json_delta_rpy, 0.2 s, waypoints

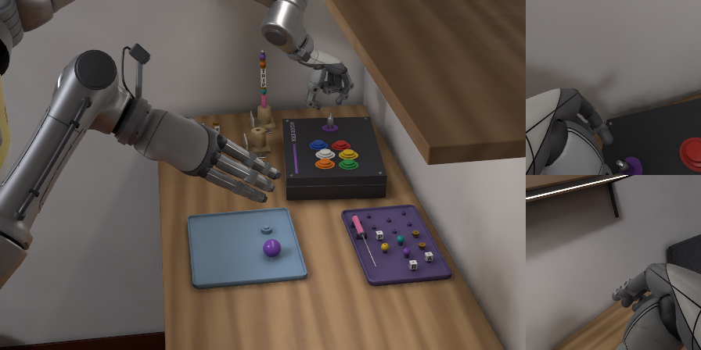R 534 -350 1123, 60 45 -66, 61 -79 2, 104, tips 9 -10 133, 25 112 135, 7 113 135, -11 113 131. L 776 384 882, 0 -1 -100, -92 -39 0, 22, tips 15 -24 122, 17 -78 123, 7 -47 79, -11 -43 70. Base. Camera 488 -1433 1680, 6 88 -47, 100 -9 -2

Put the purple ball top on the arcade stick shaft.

{"right": {"position": {"x": -0.2, "y": 0.1, "z": 0.2}}, "left": {"position": {"x": -1.0, "y": -1.8, "z": -0.3}, "rotation": {"roll": 0.0, "pitch": 0.2, "yaw": 0.0}, "thumb": {"thumb_x": 0.1, "thumb_y": 0.1, "thumb_z": 0.0}, "index": {"index_x": -0.1, "index_y": 0.1, "index_z": 0.0}, "middle": {"middle_x": 0.0, "middle_y": -0.1, "middle_z": 0.2}, "ring": {"ring_x": 0.0, "ring_y": 0.3, "ring_z": 0.2}}, "base": {"forward": -0.1, "left": 0.0, "turn_left": 0.0}}
